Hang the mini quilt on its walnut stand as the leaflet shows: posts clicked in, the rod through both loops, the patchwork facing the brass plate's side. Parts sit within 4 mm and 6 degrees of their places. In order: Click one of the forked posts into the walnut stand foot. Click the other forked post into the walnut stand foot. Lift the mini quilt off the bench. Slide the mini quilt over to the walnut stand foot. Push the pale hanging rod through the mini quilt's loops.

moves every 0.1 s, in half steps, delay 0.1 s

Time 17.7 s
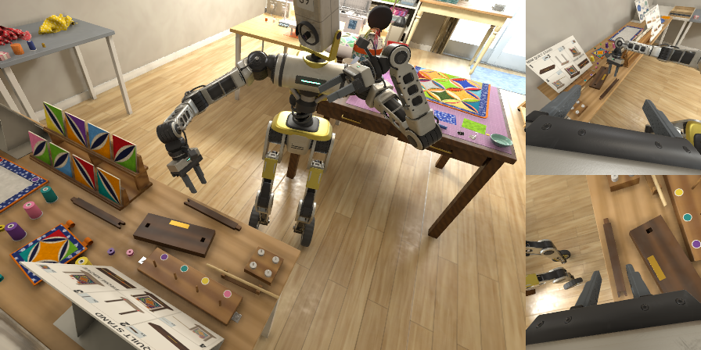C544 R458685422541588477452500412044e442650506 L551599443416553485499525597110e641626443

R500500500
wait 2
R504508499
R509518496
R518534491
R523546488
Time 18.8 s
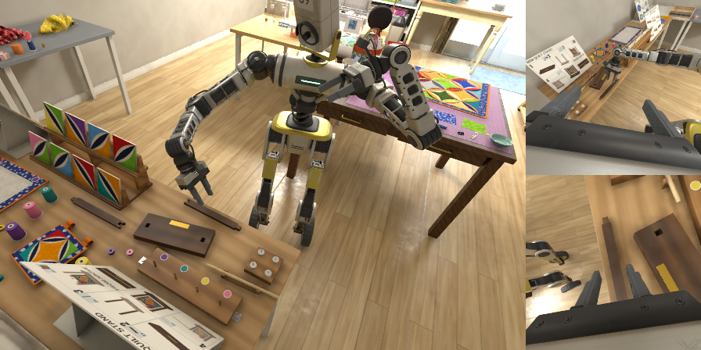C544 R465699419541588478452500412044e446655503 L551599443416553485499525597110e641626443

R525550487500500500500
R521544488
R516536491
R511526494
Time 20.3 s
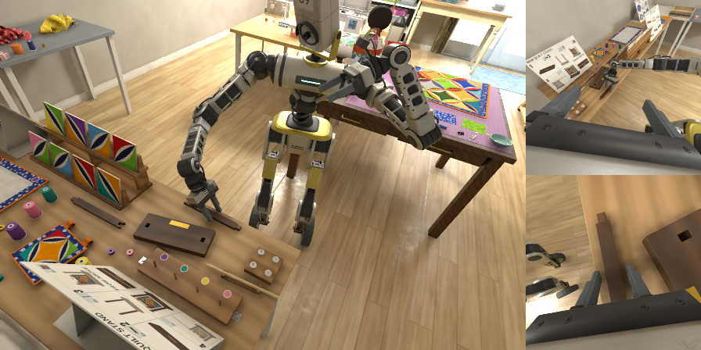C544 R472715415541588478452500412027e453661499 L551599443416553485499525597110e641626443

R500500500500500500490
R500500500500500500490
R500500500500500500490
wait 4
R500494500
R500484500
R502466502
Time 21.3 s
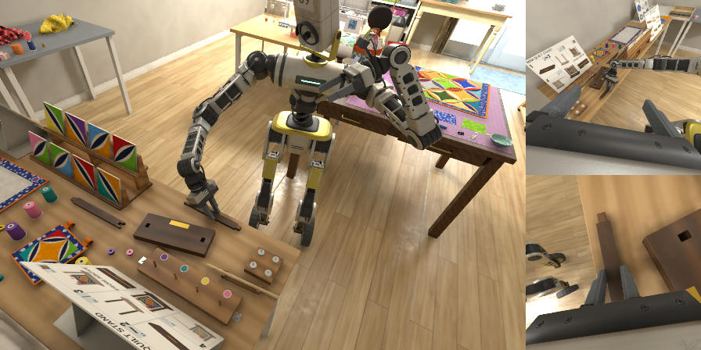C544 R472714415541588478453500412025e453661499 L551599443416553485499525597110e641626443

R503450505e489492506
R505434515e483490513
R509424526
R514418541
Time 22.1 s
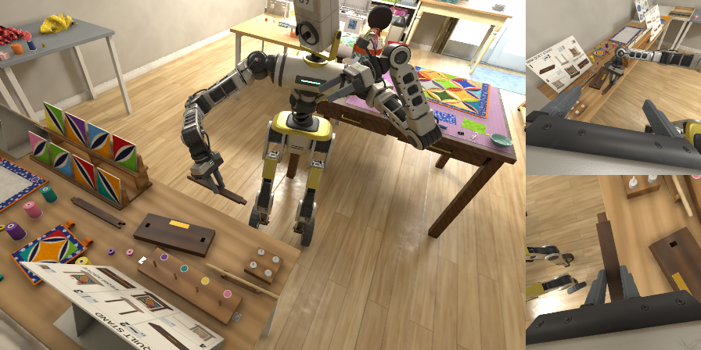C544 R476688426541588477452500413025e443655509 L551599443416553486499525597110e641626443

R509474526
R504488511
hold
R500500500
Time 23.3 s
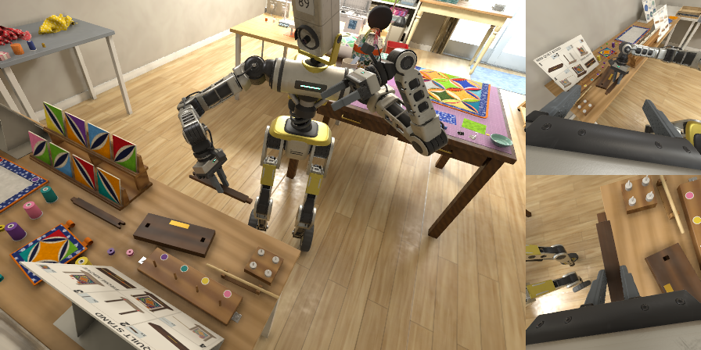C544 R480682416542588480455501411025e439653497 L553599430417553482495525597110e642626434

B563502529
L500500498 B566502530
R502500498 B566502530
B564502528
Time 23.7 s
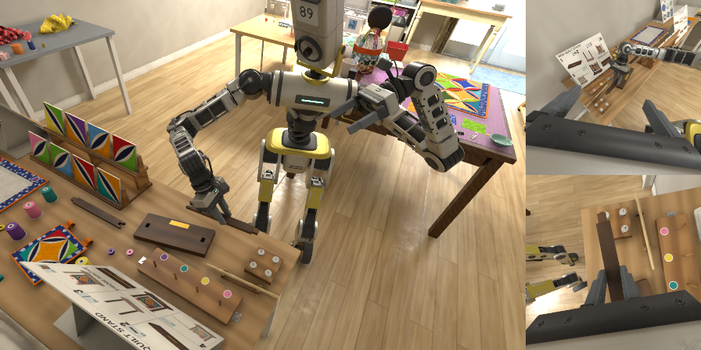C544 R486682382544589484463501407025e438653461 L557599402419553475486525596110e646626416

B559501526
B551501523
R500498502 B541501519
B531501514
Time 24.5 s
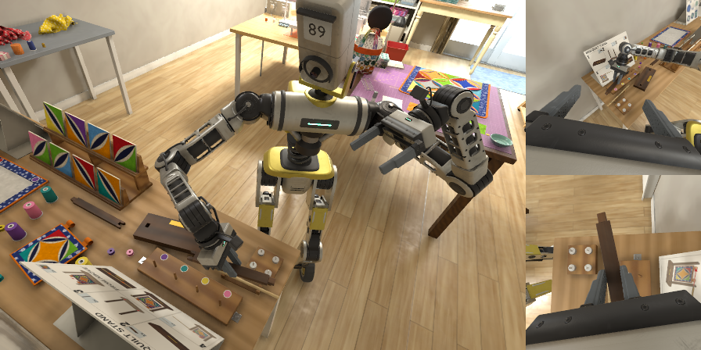C544 R496682345545589488472501404025e441653414 L564599372422553467477525594110e652626392

B505500490
L499502496 B506500487
B507500485
B507500484
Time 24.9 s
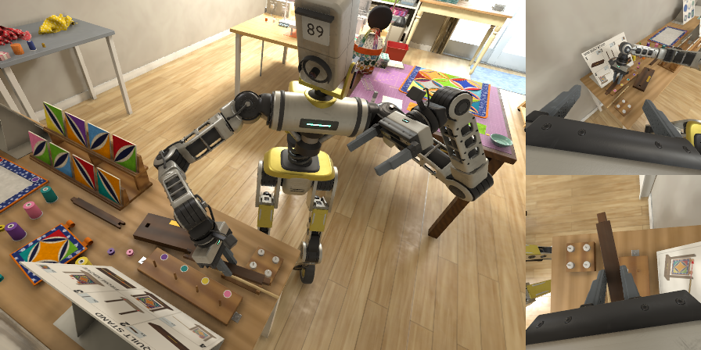C544 R492682346545589487469501405025e440653416 L561599370421553470480525595110e650626388

B507500485
B506500487
B505500490
R500498500 B503500493
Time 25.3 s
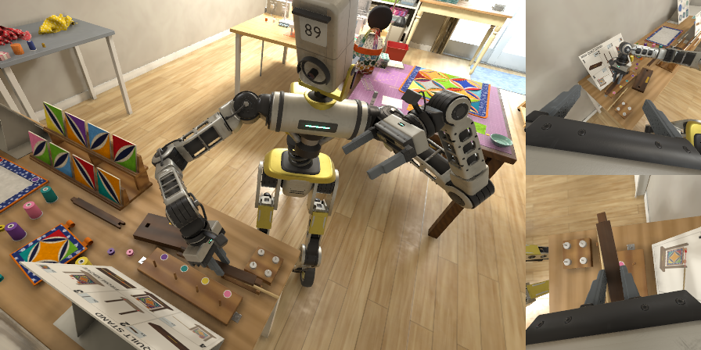C544 R487682346544589485465501406025e438653418 L557599367420553473484525596110e647626381

hold
hold
hold
hold
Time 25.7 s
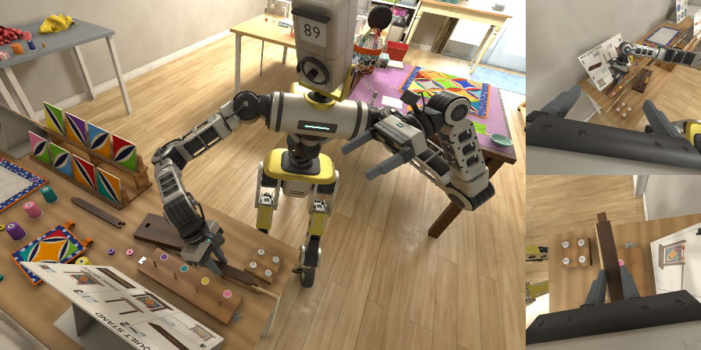C544 R486682346544589484465501406025e437653419 L557599366419553474485525596110e646626379

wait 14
B496500500
B486500500
B472500500
B458500500
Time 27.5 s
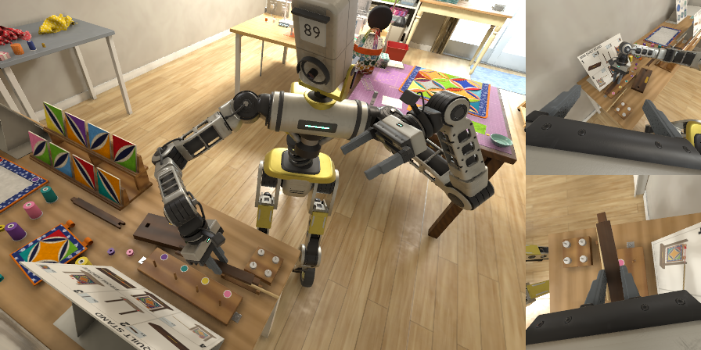C544 R486682347544589485465501406025e437653421 L557599368419553474485525596110e646626381

B448500500
B441500500
B438500500
B438500500
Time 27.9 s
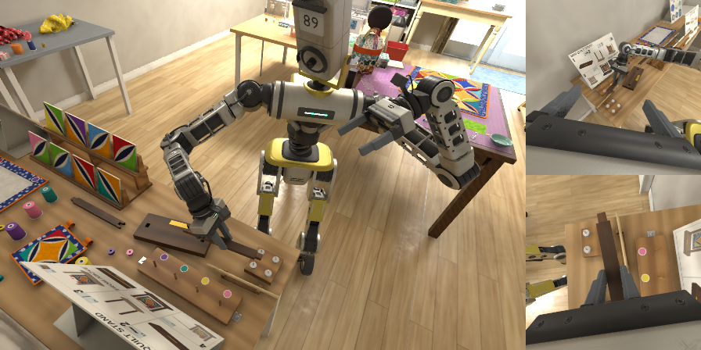C544 R488682368544589485465501406025e439653442 L558599389419553474485525596110e648626401

B442500500
B450500500
B461500500
B474500500
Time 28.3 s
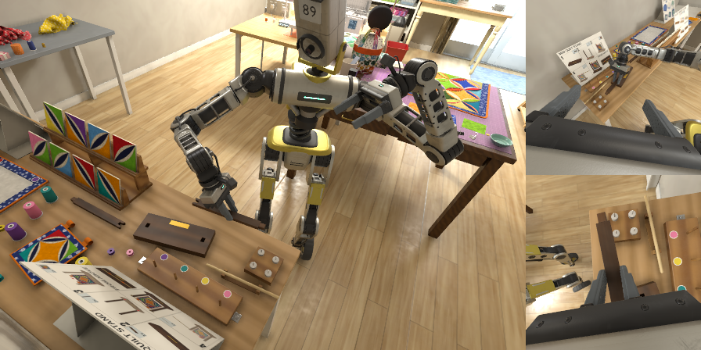C544 R490682393544589484465501406025e441653466 L560599414419553473485525596110e650626426

B488500500
B500500494
B508500481
B513500464
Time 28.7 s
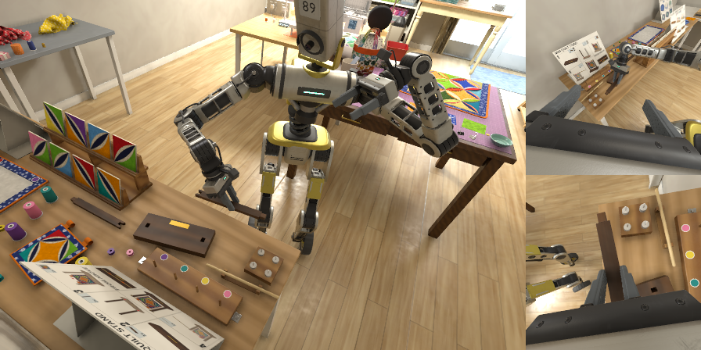C544 R489682400543589484463501407025e440653475 L560599420419553474486525596110e648626430

R498500502 L496500499 B516499449
B518499438
B520498432
R498500500 B522498429
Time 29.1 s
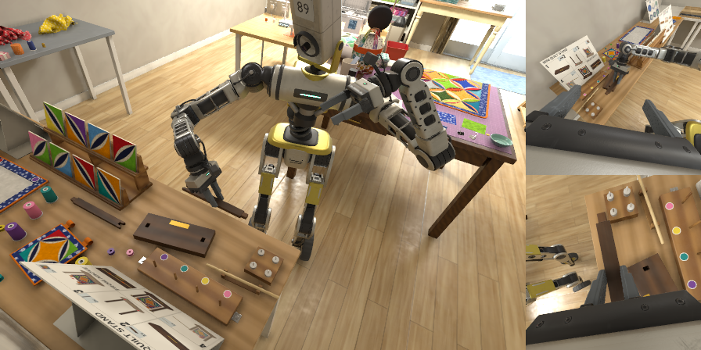C544 R474682404541589478452501412025e436653484 L547599415416553485499525597110e637626414

B522499431
B519499436
B516499446
B512499460
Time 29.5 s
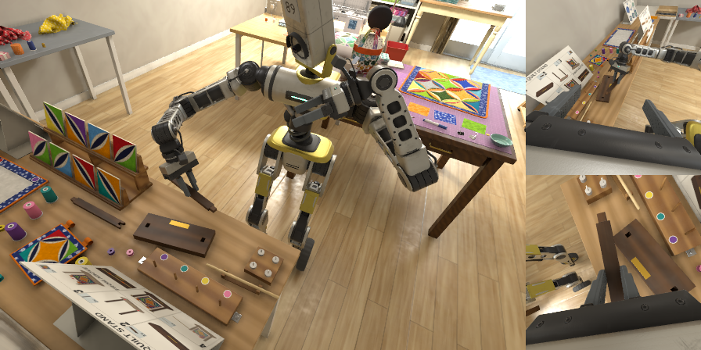C544 R452682414536588470435501424025e431653500 L525599409415553503519525595110e613626391

B508500476
R502500498 B504500493
R504498499 L504500501 B509500512
B522501532
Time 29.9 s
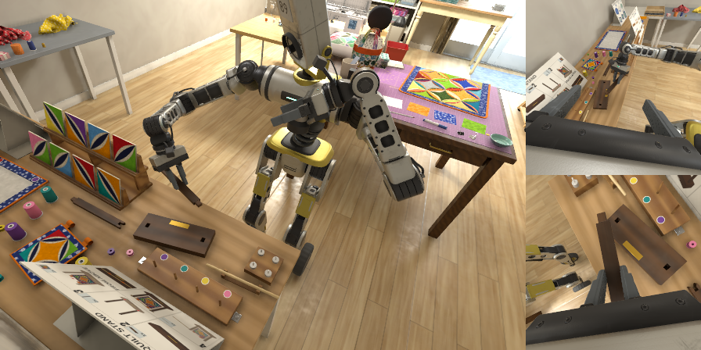C544 R443682419534588468429501430025e430653506 L516599409416553509526525593110e603626383

R501502494 L501502494 B536502548
B544502559
B546502562
L502498502 B543502559
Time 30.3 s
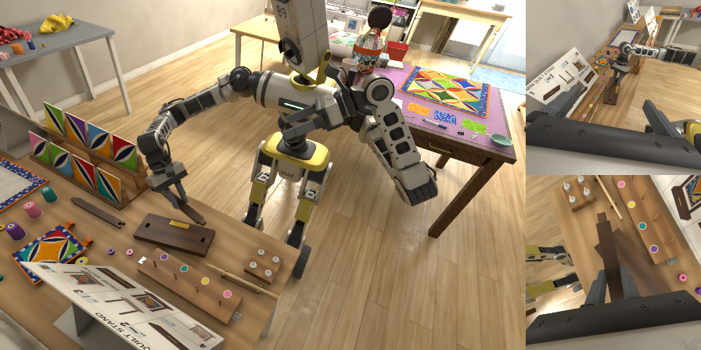C544 R449682394537589472438501421025e424653479 L522599393415553499514525596110e611626379

B535502548
B523501531
B509500512
R497496506
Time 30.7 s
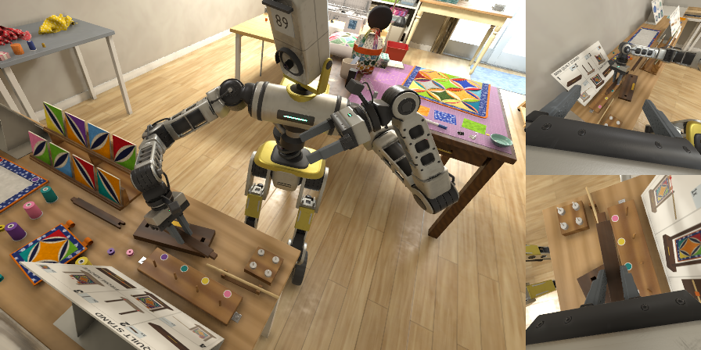C544 R458682366541589478450501413025e421653447 L531599376416553487500525597110e621626375

L497498506
hold
hold
hold
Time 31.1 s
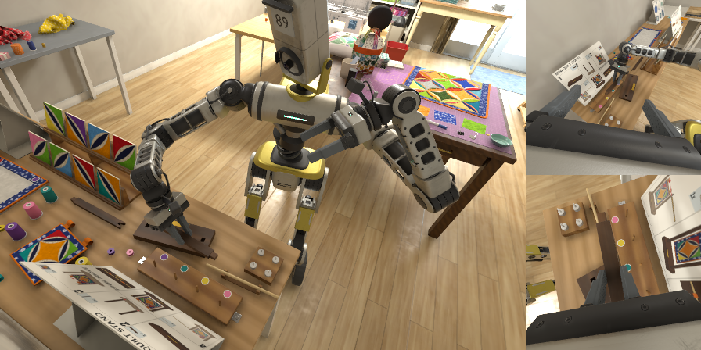C544 R458682367541589478450501413025e421653447 L531599377416553486500525597110e620626375

hold
R505498505503500496500
R514496511506500491500
R524494521511498486500
R533492527514498480500
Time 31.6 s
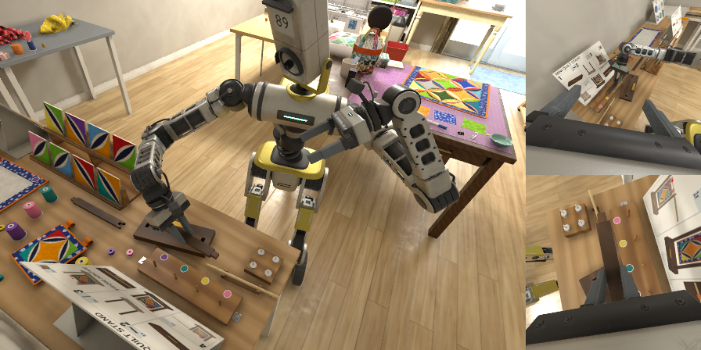C544 R459681368543588480450504413025e421653447 L531599376416553486500525597110e621626375

R540492534517500475500
R546494537520500471500
R540496534523504474500
R533500527525508478500
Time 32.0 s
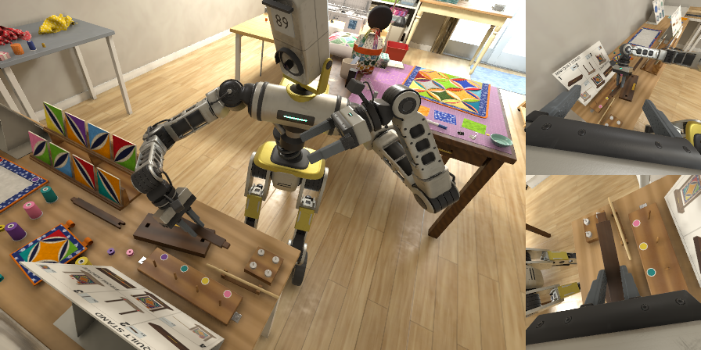C544 R467680375558581490453523415025e421655448 L531599376416553486500525597110e620626375

R521502516523516484500
R512502511526524491500
R503500505536538495500
R500500500547554497500
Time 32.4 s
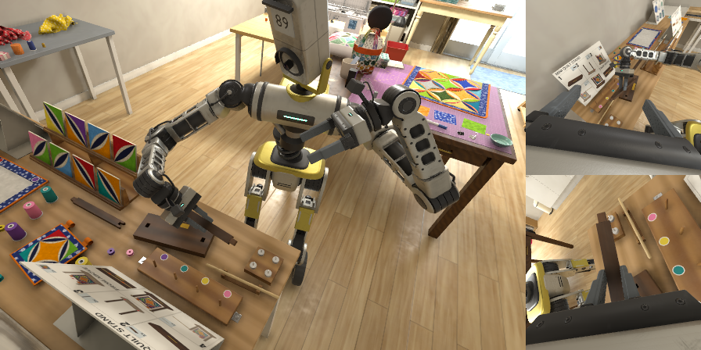C544 R472680379567574497448544426025e422657449 L531599376416553486500525597110e620626375

R500500500560568497500
R500500500570576497500
R500500500574578496500
R500500500574580496500
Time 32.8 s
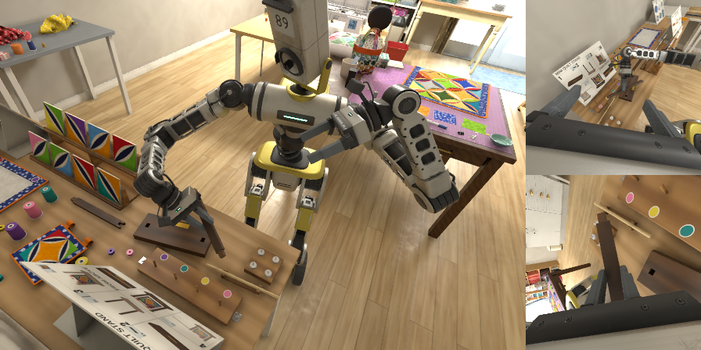C544 R472680379567574497427566480025e421655450 L531599377416553486500525597110e620626375

R500500500574580498500
R500500500574580498500
R500500500574580498500
R500500500574582496500
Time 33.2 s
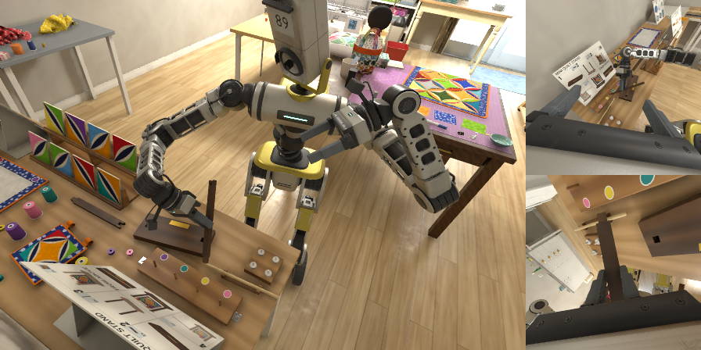C544 R472680379567574497440557556025e420653450 L531599377416553486500525597110e620626375

R500498500572582496500e498496502
R500500500572580498500
R500500500566572496500
R500500500558562497500
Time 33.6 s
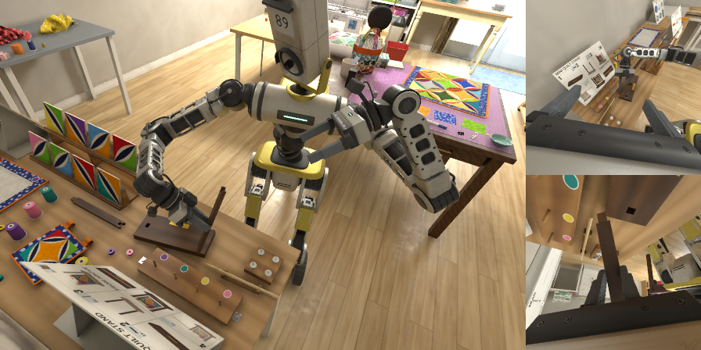C544 R472680379567574497489514598025e419652450 L531599377416553486500525597110e620626375

R500500500543546498500
R500500500529532499500
R500500500515516499500
hold
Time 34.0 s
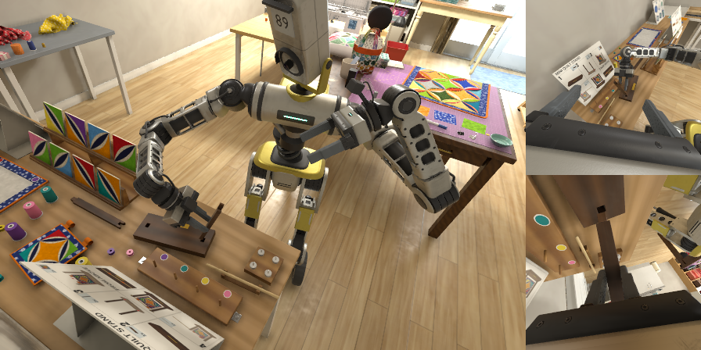C544 R472680379567574497525482595025e419651450 L531599376416553486500525597110e620626375

hold
R500498500500500500500
hold
hold
hold
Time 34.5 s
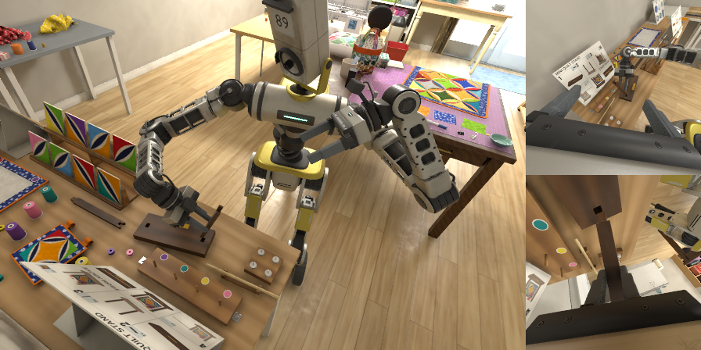C544 R472680379568574497527480594025e419651450 L531599376416553486500525597110e621626375

R500510502
R499520504
R500524502
R500522500
R505516493
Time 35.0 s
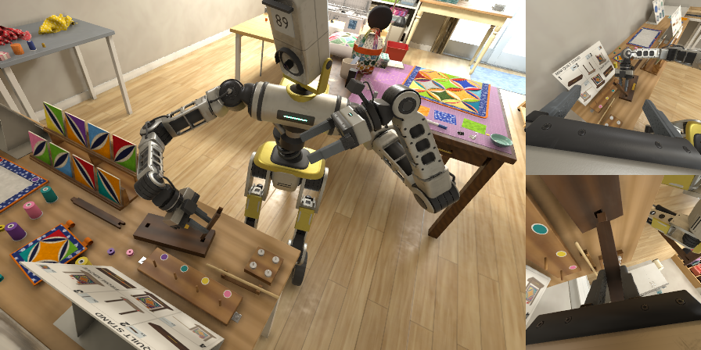C544 R472683379568574497527480594025e419651451 L531599376416553486500525597110e621626375

R506508489498500498500
R496500501490500490500
R480496517478502477500
R475498526473502472500
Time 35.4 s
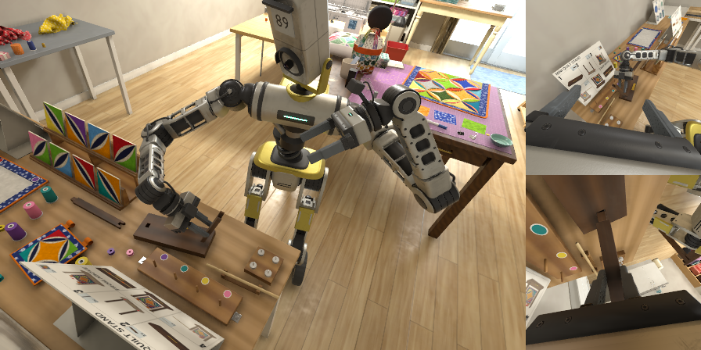C544 R473685378570572495526481595025e419653451 L531599376416553486500525597110e621626375

R474500528475500473500
R475504526476498475500
R475506524478498477500
R483504515487500485500
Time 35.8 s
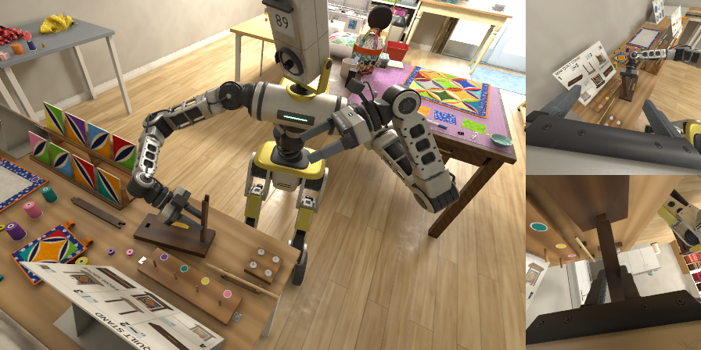C544 R467685384582554482524495597025e417652466 L531599376416553486500525597110e621626375

hold
hold
hold
R500506502
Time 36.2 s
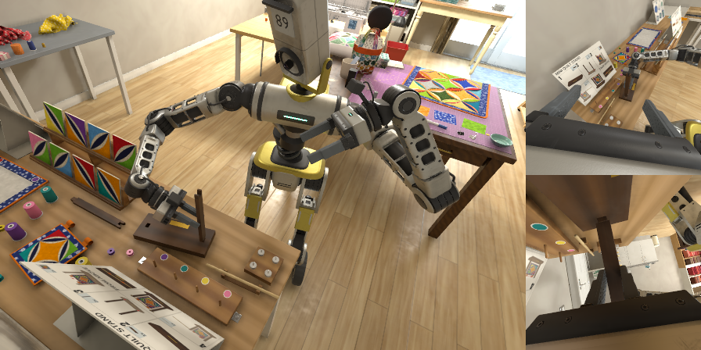C544 R465685386586547479524500597025e417652469 L531599376416553486500525597110e621626375

R500514502
R500524500
R500530500
R500534500
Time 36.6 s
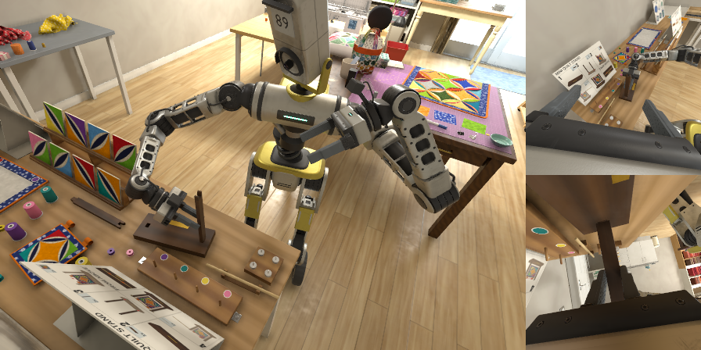C544 R465687386586547479524500597025e417653469 L531599377416553486500525597110e620626375

R500542500
hold
R500534500
hold
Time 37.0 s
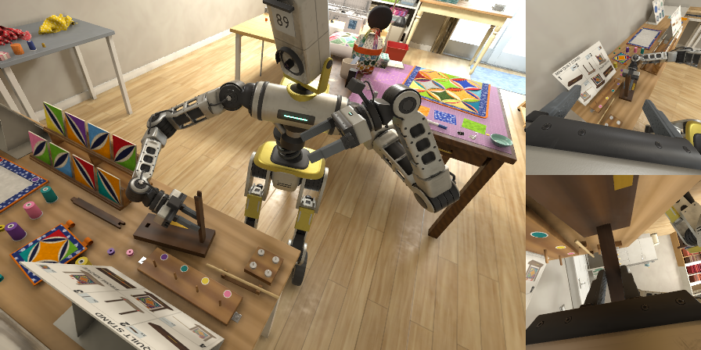C544 R465689386587544479524500597025e418655469 L531599377416553486500525597110e621626375

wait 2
R500518500
R500508500
R500498500
R500490500
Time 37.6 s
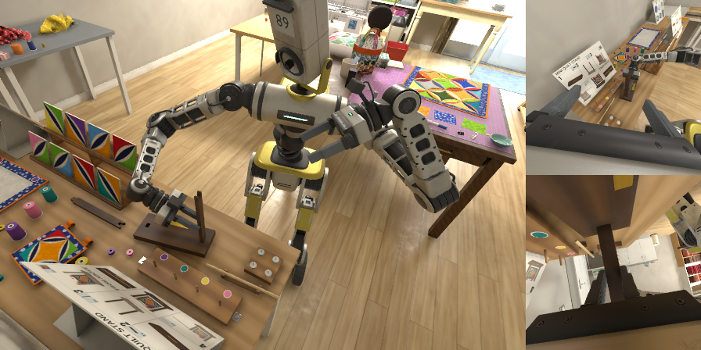C544 R465689386587545479524500597025e418654469 L531599377416553486500525597110e621626375

R500488500
R500490500
hold
hold
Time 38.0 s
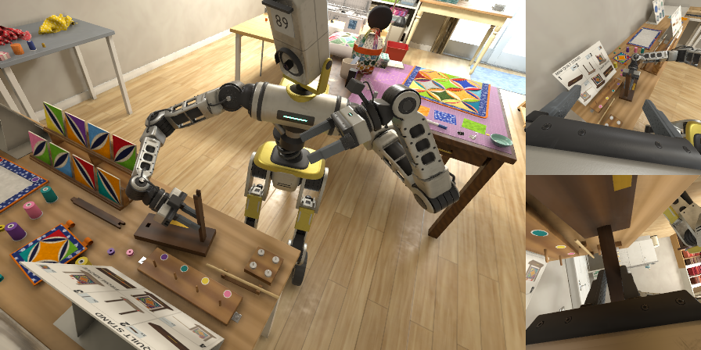C544 R465688386586547479524499597025e417653469 L531598376416553486500525597110e620626375

hold
R500506500
R500514500
R500512500
R498506500
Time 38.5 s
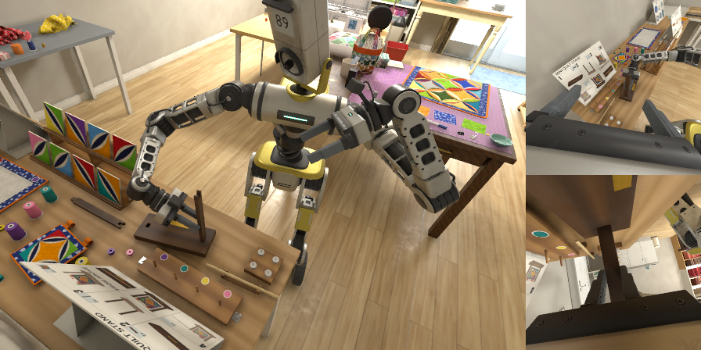C544 R465689386585548479524500597025e417654469 L531598377416553486500525597110e620626375

hold
hold
R498506500500500498521
hold
hold
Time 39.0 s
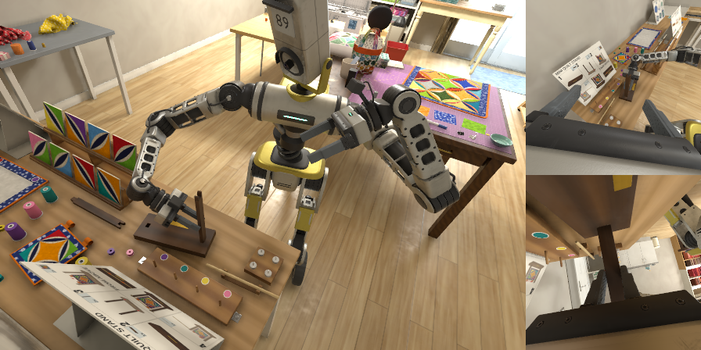C544 R465690386585548479524500597039e417654469 L531599377416553486500525597110e621626375

hold
R500498502
R495496503
R485492503
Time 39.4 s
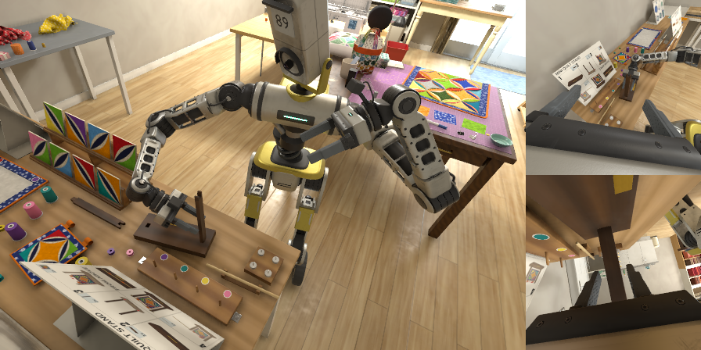C544 R465690386586547479524499597046e417654469 L531599376416553486500525597110e620626375

R472484507
R458478508500500502500
R445474512501500504500
R440476513504502511500e488474510
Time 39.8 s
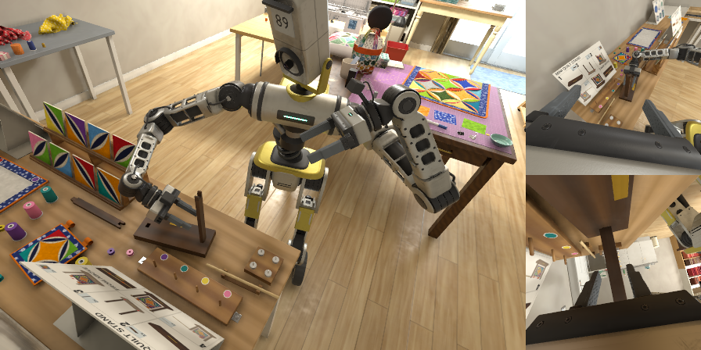C544 R458686387585548479524500597046e416651470 L531599377416553486500525597110e620626375

R441482511506502520500
R447492508509502526500
R454500505510502531500
R461504503512502535500
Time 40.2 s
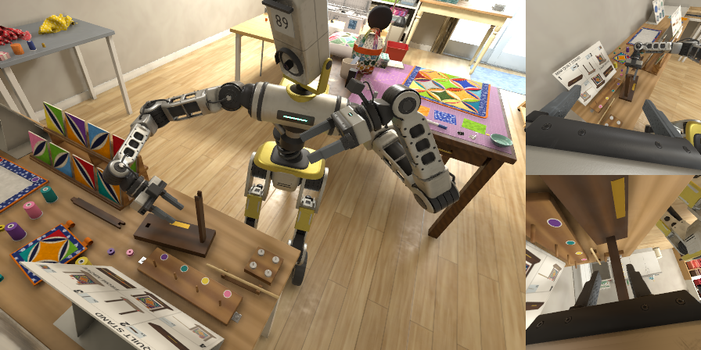C544 R446683390577561481525498597046e413645472 L531599376416553486500525597110e620626375

R463506503513502537500
R465506501513504537500
R467506502513504537500
R467504502513502537500
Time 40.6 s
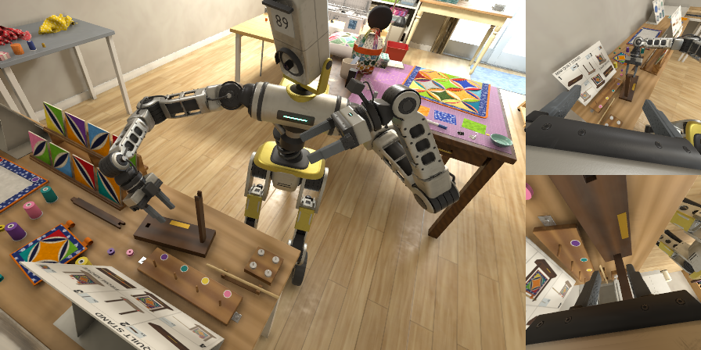C544 R438684390557581486529496596046e412640470 L531599376416553486500525597110e620626375

R467504500514502535500
R469506500514502535500
R471506503513504537500
R471506503513504537500
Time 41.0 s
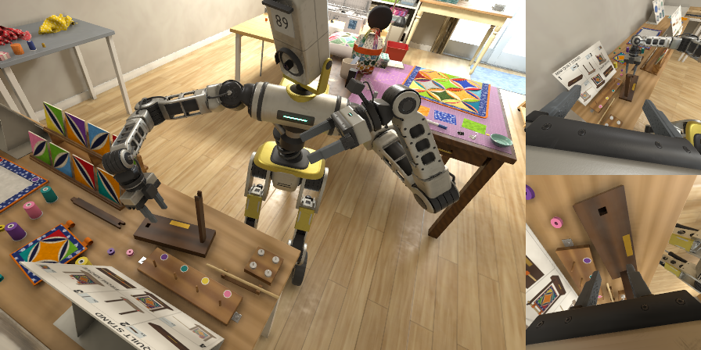C544 R431685390534594494531495595046e412639466 L531599376416553486500525597110e620626375

R471506501513502537500
R469506500513502537500
R471504503513502537500
R471504503512504535500
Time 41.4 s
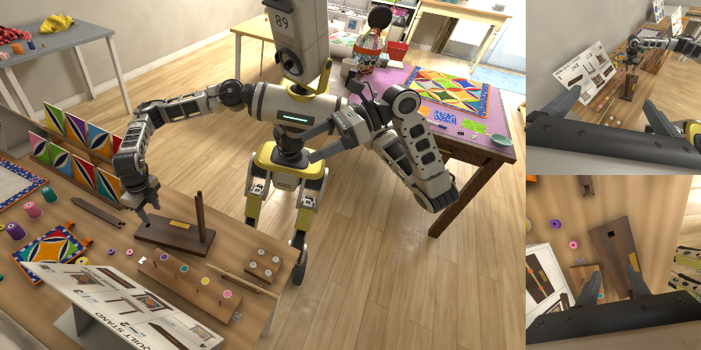C544 R425686391507600503535495594046e412640461 L531599376416553486500525597110e620626375

R469506502512504535500
R469506502513502537500
R469506502513502537500e506498471
R469506504513502537500e503490472
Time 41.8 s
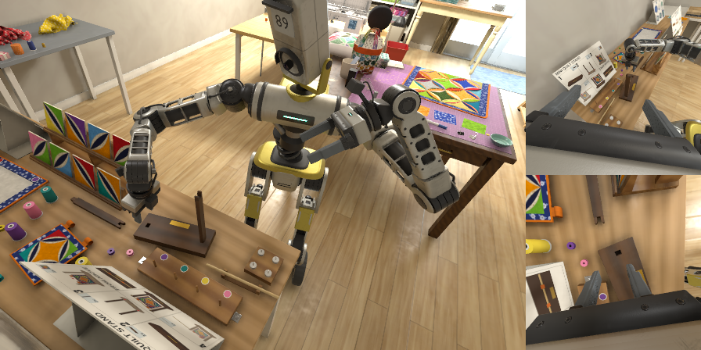C544 R418688391480597513538496592046e414642455 L531599376416553486500525597110e620626375

R466506506513504537500e503490474
R464506505514504535500e503488474
R464506505514502535500e503484472
R464508505512502535500e505488474
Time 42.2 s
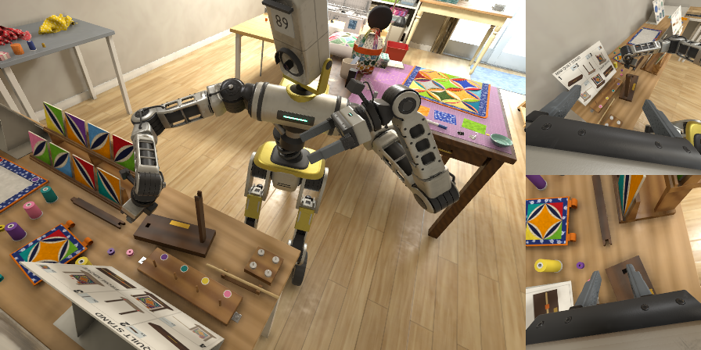C544 R411689392456587523542497591046e414639450 L531599376416553486500525597110e620626375

R464510507510502532500e504490478
R466512508509502526500e503490482
R470512506507502518500e502494488
R478512506504502511500e501496496
